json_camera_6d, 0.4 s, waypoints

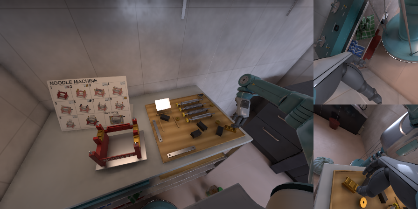R 435 97 585, -1 73 69, -41 62 -67, 38, tips 15 20 124, 22 73 125, 4 74 125. L -308 700 351, -14 95 29, 6 30 -95, 96, tips 15 12 123, 21 -106 124, 4 -106 125. Base. Head -17 43. Camera 1359, 0 -73 -69
{"right": {"position": [0.435, 0.097, 0.585], "rotation": [0.912, 0.286, -0.293, -0.409, 0.623, -0.667], "gripper": 0.038, "thumb": [0.015, 0.020, 0.124], "index": [0.022, 0.073, 0.125], "middle": [0.004, 0.074, 0.125]}, "left": {"position": [-0.308, 0.700, 0.351], "rotation": [0.988, 0.118, 0.103, 0.063, 0.303, -0.951], "gripper": 0.096, "thumb": [0.015, 0.012, 0.123], "index": [0.021, -0.106, 0.124], "middle": [0.004, -0.106, 0.125]}, "base": [0.000, 0.000, 0.000], "head": [-0.302, 0.759]}

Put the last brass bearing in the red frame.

{"right": {"position": [0.447, 0.102, 0.588], "rotation": [0.916, 0.275, -0.292, -0.401, 0.628, -0.667], "gripper": 0.038, "thumb": [0.015, 0.020, 0.124], "index": [0.022, 0.073, 0.125], "middle": [0.004, 0.074, 0.125]}, "left": {"position": [-0.307, 0.700, 0.352], "rotation": [0.988, 0.118, 0.103, 0.063, 0.303, -0.951], "gripper": 0.096, "thumb": [0.015, 0.012, 0.123], "index": [0.021, -0.106, 0.124], "middle": [0.004, -0.106, 0.125]}, "base": [0.000, 0.000, 0.000], "head": [-0.302, 0.759]}
